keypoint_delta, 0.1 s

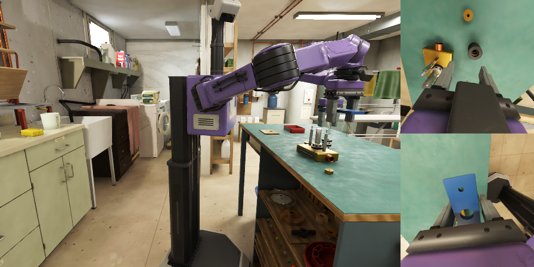R 461 98 666, 0 100 0, -99 0 -12, 58. L 619 172 976, 0 100 0, 99 1 12, 61. Base. Camera 307, 0 22 98, 100 0 0

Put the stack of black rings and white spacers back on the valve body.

R500500500496499499505500501 L519538518500500501500501501 B500500500
